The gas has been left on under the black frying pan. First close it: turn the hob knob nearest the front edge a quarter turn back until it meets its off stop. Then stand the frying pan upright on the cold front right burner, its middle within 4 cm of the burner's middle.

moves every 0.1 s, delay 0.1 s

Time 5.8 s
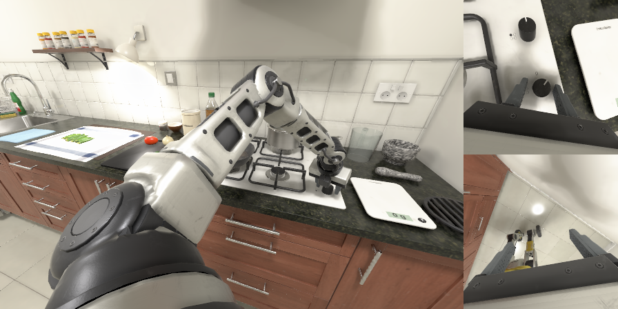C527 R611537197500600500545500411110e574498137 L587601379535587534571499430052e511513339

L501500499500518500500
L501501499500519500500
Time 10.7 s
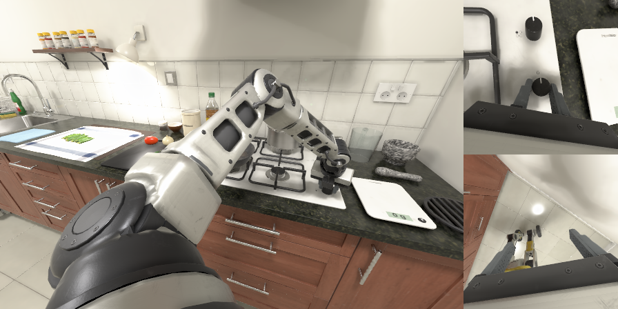C527 R611537197500600500545500411110e575498137 L587601379531586539580498440035e512514340

hold
hold
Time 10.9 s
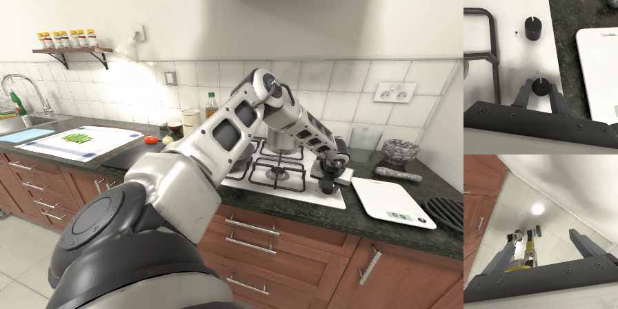C527 R611537197500600500545500411110e574498137 L587601379532586539579498439035e511514340

hold
L500500500500501500517
hold
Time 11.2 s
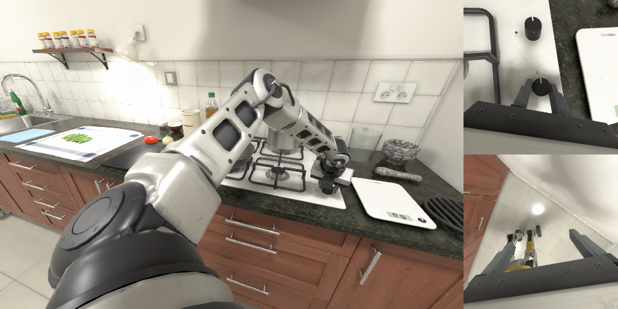C527 R611537197500600500545500411110e574498137 L587601379532586539579498439035e511514340

L500500500500500500500
hold
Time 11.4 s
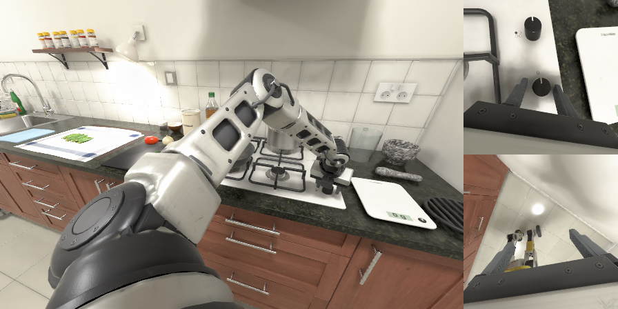C527 R611537197500600500545500411110e574498137 L587601379532586539579498439052e511514340

L499494498
L496484496e489492503
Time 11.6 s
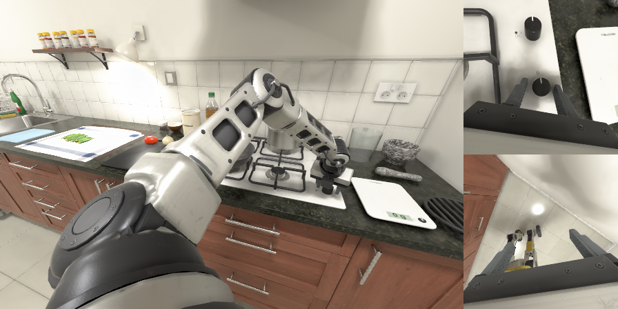C527 R611537197500600500545500411110e574498137 L587600379532586539579499439052e511514340

L491472494e479486505
L484463494e472479504
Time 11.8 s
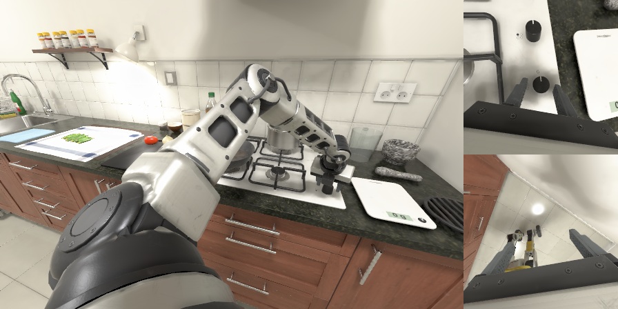C527 R611537197500600500545500411110e574498137 L585594377532586539579498439052e507511341

L476459498500501500503e465477504
L469460502e458480504
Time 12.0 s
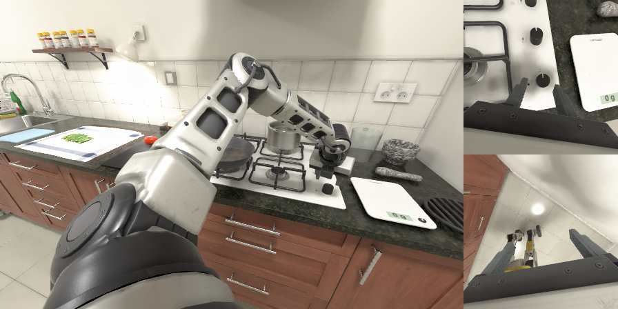C527 R611537197500600500545500411110e574498137 L580585377532586539579498438055e499505342

L461465505500501501500
L455471507500501501500
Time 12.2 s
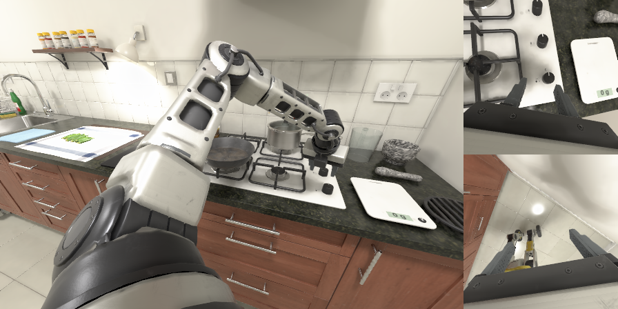C527 R611537197500600500545500411110e574498137 L574578377533586539578498438055e494503342

L451478509500501500500
L448486510500502500500
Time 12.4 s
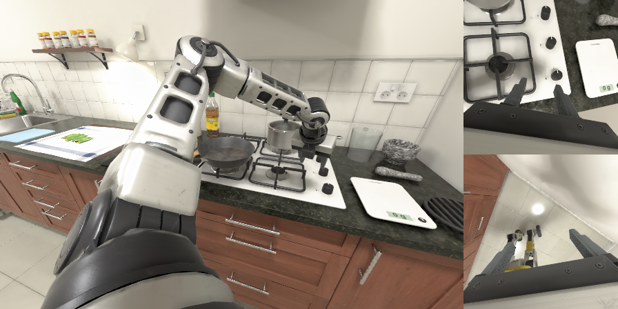C527 R611537197500600500545500411110e574498137 L564572379533586539578499437055e483501343

L448492510500501501504
L450497509500501501500
